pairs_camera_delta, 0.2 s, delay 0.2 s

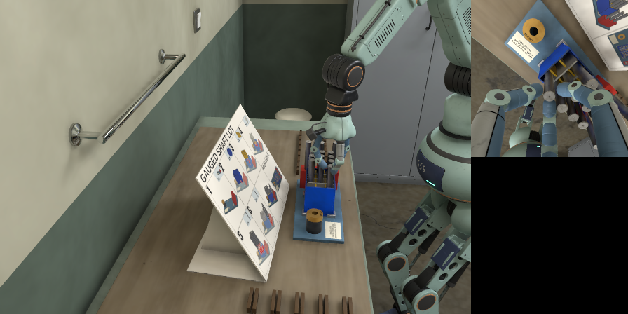R 252 22 1159, 0 88 48, -10 -48 87, 18, tips 0 -18 146, 17 10 146, -11 6 146. Base. Camera 750, -3 -88 -47

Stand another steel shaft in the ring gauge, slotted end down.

position x=-4 y=-29 z=-11 rotation rx=+0.0 ry=+0.2 rz=+0.1 grip=+16 thumb thumb_x=+0 thumb_y=-6 thumb_z=+0 index index_x=+4 index_y=+2 index_z=+0 middle middle_x=-11 middle_y=+6 middle_z=+0 | base forward=+0 left=+0 turn_left=+0.0
